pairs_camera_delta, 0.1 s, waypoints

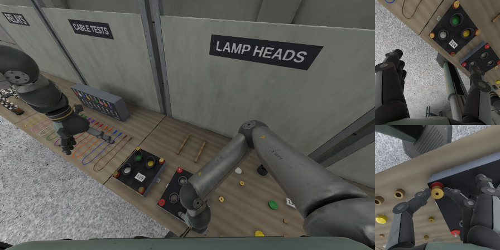R 37 445 569, 0 69 72, -75 -48 46, 20, tips 0 -20 145, 23 79 145, 0 17 147, -23 78 145. L -383 75 494, 0 69 72, 98 -13 13, 126, tips 0 76 145, 23 -74 147, 0 -74 147, -23 -74 147. Base. Camera 801, 0 -69 -73

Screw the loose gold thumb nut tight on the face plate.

R: position x=-1 y=-1 z=-1 rotation rx=-0.1 ry=-4.5 rz=-4.4 grip=-1 thumb thumb_x=+0 thumb_y=-1 thumb_z=+0 index index_x=+0 index_y=+0 index_z=+0 middle middle_x=+0 middle_y=+0 middle_z=-1 ring ring_x=+0 ring_y=+0 ring_z=+0 | L: position x=+0 y=+0 z=+0 | base forward=+0 left=+0 turn_left=+0.0
